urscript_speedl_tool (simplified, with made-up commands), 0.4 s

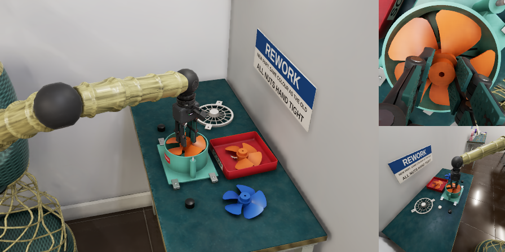R -12 916 1218, 0 100 0, -81 0 -59, 31. Camera 1025, 0 58 82, 100 0 0

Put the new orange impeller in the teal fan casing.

speedl(in_tool([0.001, 0.001, 0.024, 0.00, 0.00, 0.00]), a=5)
rq_move(194)
